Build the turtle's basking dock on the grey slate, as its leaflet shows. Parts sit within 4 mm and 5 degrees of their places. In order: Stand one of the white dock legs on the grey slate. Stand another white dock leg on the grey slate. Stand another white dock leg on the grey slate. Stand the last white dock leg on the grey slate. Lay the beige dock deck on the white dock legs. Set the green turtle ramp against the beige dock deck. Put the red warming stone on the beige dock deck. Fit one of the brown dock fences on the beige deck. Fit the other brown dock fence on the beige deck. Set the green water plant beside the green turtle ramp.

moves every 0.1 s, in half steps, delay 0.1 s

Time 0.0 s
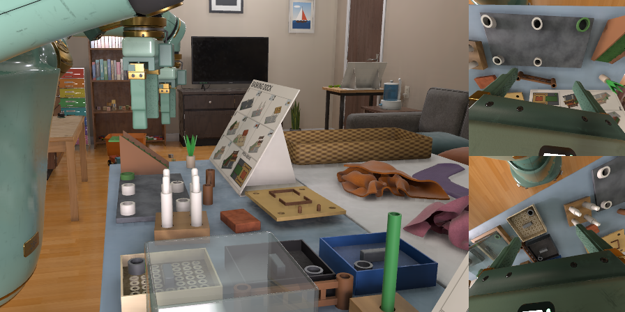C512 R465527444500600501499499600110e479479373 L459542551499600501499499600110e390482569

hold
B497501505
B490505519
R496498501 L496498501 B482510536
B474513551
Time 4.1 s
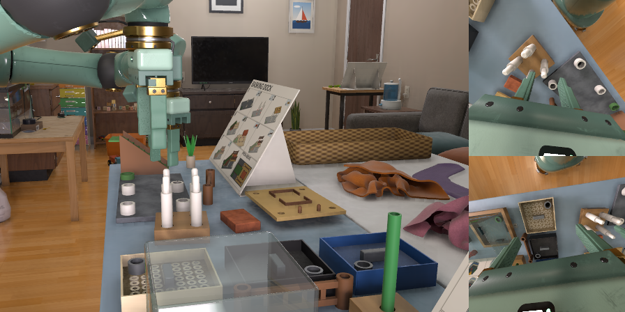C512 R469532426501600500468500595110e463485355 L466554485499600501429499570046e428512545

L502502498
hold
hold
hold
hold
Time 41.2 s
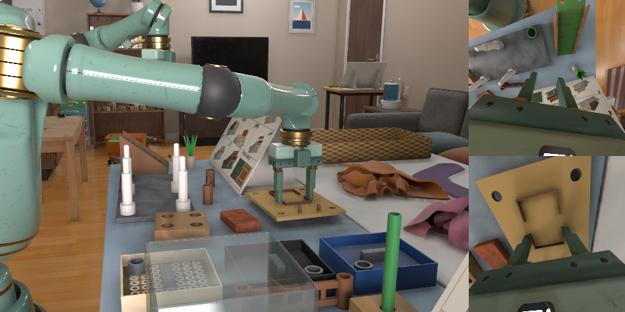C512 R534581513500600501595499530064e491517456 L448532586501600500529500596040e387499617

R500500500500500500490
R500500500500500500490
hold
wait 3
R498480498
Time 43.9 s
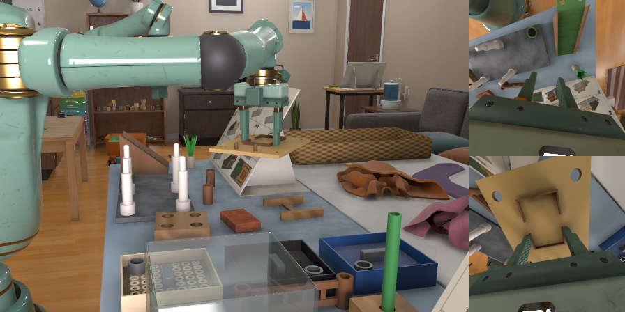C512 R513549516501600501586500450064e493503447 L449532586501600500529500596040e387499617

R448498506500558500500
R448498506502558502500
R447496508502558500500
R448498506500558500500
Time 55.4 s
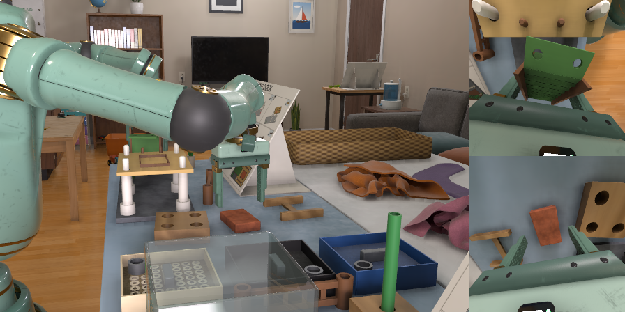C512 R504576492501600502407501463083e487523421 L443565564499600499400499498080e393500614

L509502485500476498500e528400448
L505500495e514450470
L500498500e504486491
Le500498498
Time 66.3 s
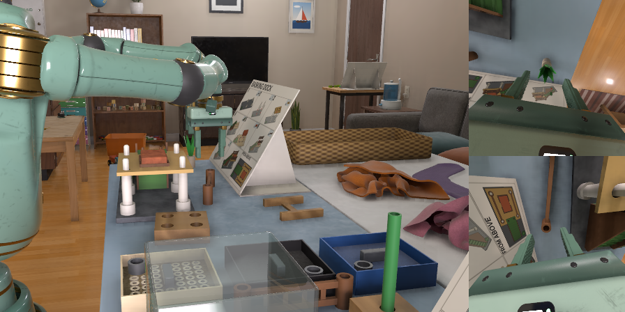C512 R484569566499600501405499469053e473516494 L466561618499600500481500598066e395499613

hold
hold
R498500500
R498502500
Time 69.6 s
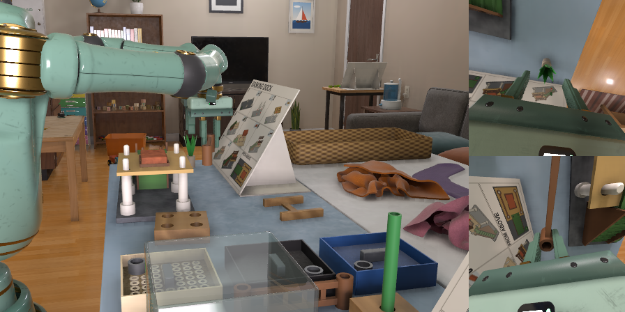C512 R484561566500600502405500469022e474511493 L466561618499600500481500598066e395499613

R489452494
R461434478500496500500
R432430460500492500500
R409448445500490500500
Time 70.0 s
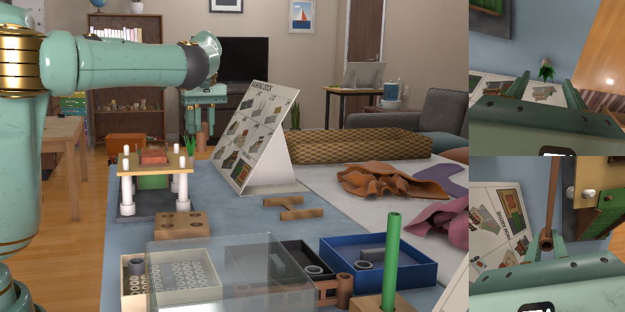C512 R479551563500600502406501467022e477507491 L466561618499600500481500598066e395499613

R394474438498488502500
R386492435498486502500
R384498435498486502500
R388502435498488502500
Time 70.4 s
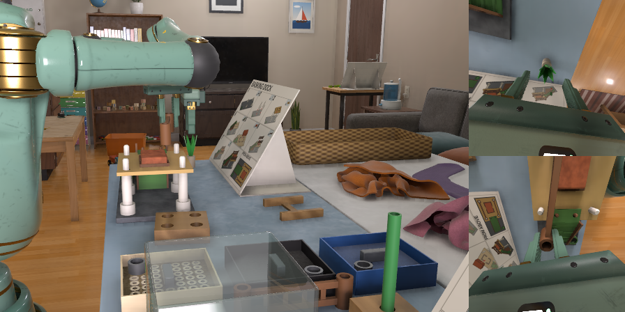C512 R456546550501600503409502459022e482505484 L466561618499600500481500598066e395499613

R394506438498488502500
R419510454498490502500
R447514471
R474510485
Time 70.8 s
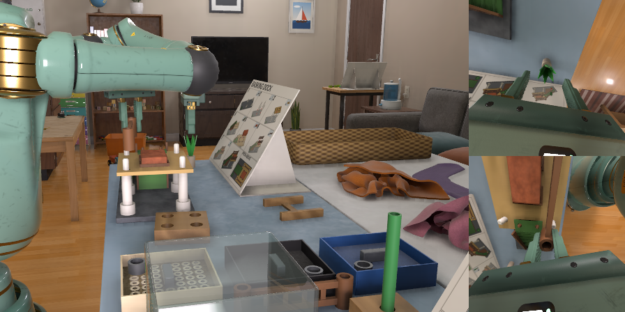C512 R437547539501600502412502452022e481509484 L466561618499600500481500598066e395499613

R491504494500498502500
hold
hold
R498508500500498500500
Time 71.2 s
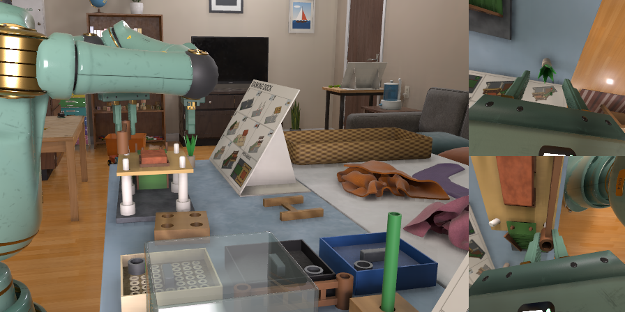C512 R435549538500600502413501451022e481511484 L466561618499600500481500598066e395499613

R498518500
R500520498500498500500
R500516498
R498520500
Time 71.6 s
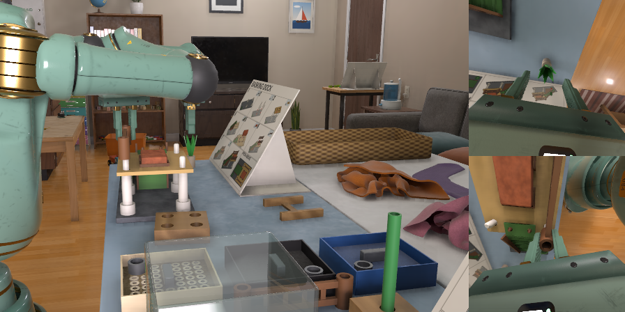C512 R435552538500600502413501450022e481513484 L466561618499600500481500598066e395499613

R498524500
R498526500
R498522500
R498512498
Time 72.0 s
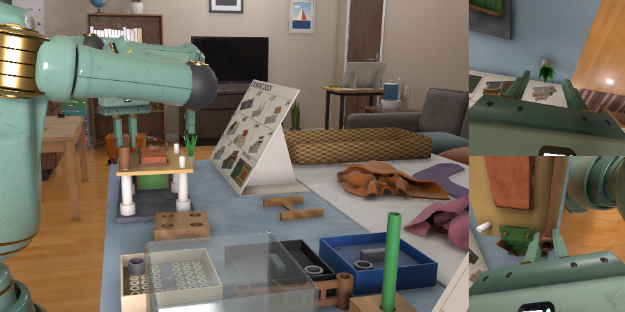C512 R435557538500600502414501450022e481516483 L466561618499600500481500598066e395499613

R498504500
hold
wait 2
R498502498
R498500498500500502518
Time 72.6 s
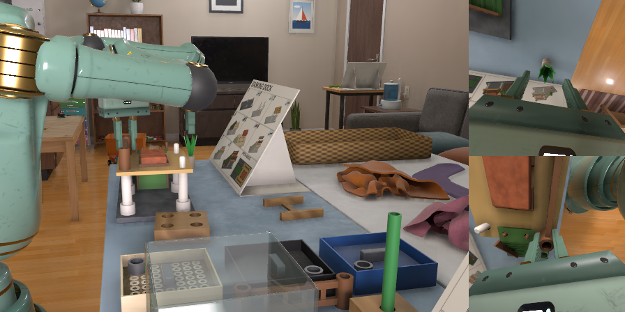C512 R435558538500600501414501450022e481517484 L466561618499600500481500598066e395499613

hold
R500500500502502500500
hold
hold
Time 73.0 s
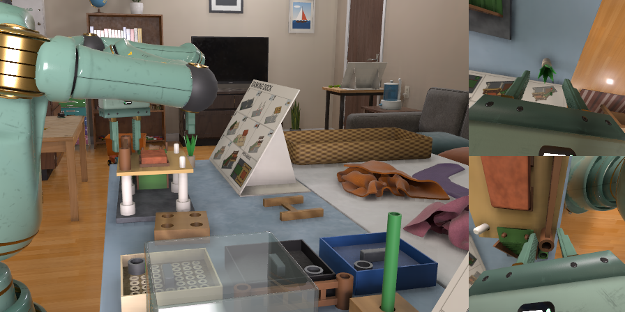C512 R435558538499600501413500450040e481517483 L466561618499600500481500598066e395499613

hold
R498476500
R498452498
R504434491500496500500
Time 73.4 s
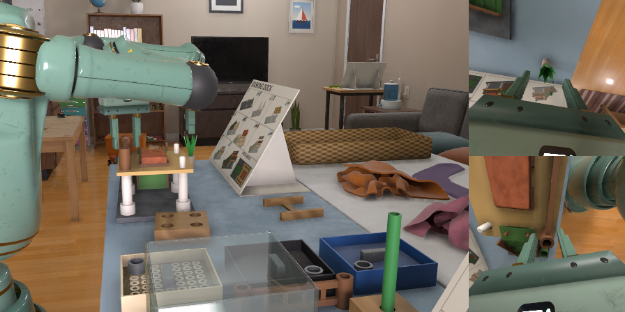C512 R435555538499600502413500450040e481516483 L466561618499600500481500598066e395499613

R514430478500494500500
R535450446500486500500
R555480415500478500500
R569504397498472500500
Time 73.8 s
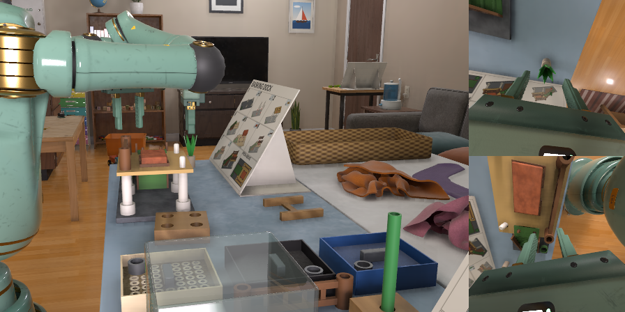C512 R440543530500600502418501443040e485507478 L466561619499600500481500598066e395499613

R572518392498470500500
R572524392498470500500
R572526390498470500477
R572526390498470500500
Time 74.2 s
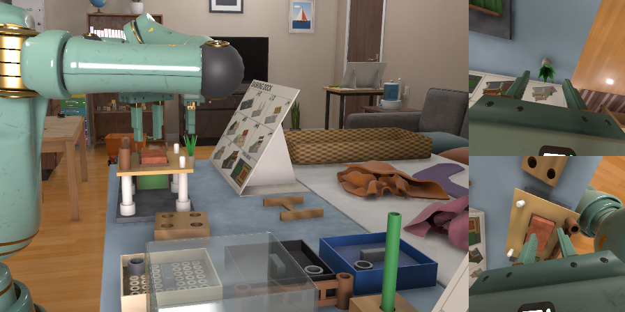C512 R455547507500600502432501427040e493507450 L466561618499600500481500598066e395499613

R571526389498470500500
R571526389498470500500
R572526390498470498500
R572526390498470498500
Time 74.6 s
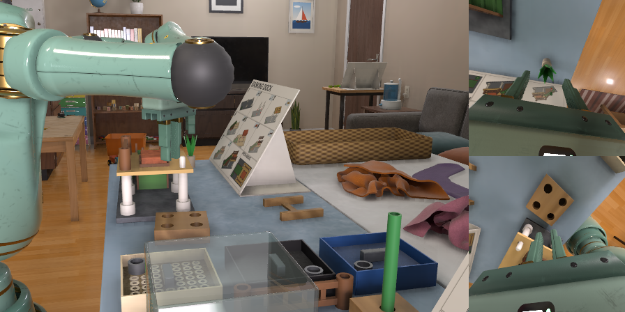C512 R470553484500600502450501414017e488507417 L466561618499600500481500598066e395499613

R572526390498470500500
R572526390500470500500
R573526388500470498500
R573526388498470498500
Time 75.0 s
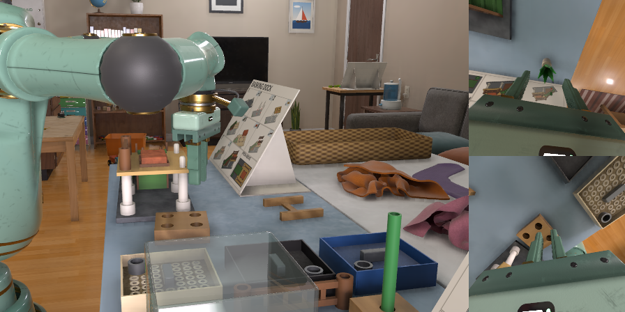C512 R485558461500600502470502405017e473506392 L466561618499600500481500598066e395499613

R575526388498470498500
R575526388498470498500
R573526388498470498500
R573526388498470498500
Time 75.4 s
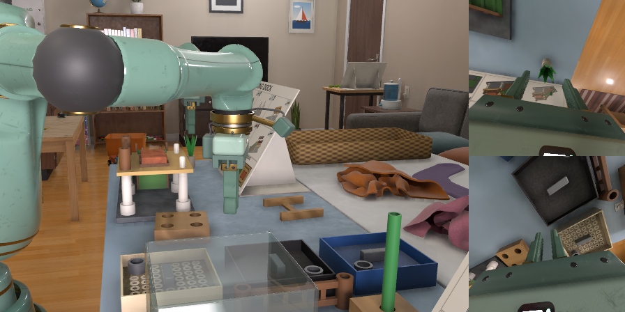C512 R501563438500600502492502400017e459504379 L466561618499600500481500598066e395499613

R572526390498470498500
R570526393498470500500
R566524401498472500500
R550518422498480498500
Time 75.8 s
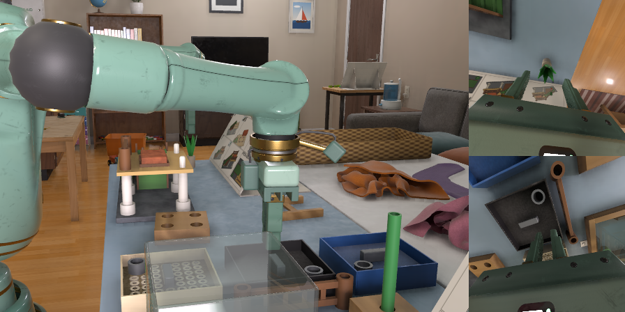C512 R516569415500600502514502401017e455504376 L466561618499600500481500598066e395499613

R533512447498486498500
R516506472
hold
hold
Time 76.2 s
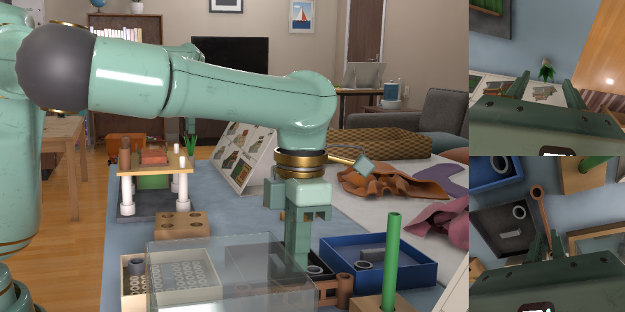C512 R522571406500600501522501403017e456504377 L466561618499600500481500598066e395499613

hold
R498514500498500498500
R498528500
R498540502
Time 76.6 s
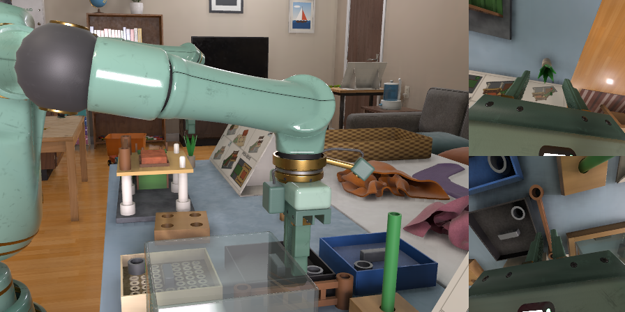C512 R521573406501600500522500403017e456504377 L466561618499600500481500598066e395499613

R500546500
R500540500
R498528500
R498514500
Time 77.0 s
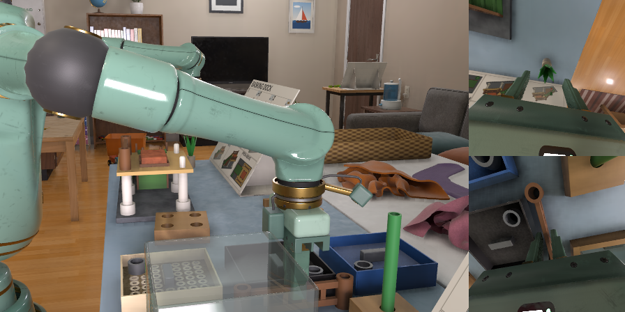C512 R522582406501600501522500403017e458505378 L466561618499600500481500598066e395499613

R500504500
hold
hold
R498498500498500500483
hold
